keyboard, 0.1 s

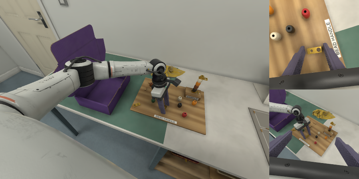R 298 127 135, -21 64 74, 98 9 19, 128. L 172 531 356, 29 94 -17, -51 0 -86, 54. Base. Head 27 47. Camera 555, 0 73 68, 100 0 0

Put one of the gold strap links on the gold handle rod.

L> x40
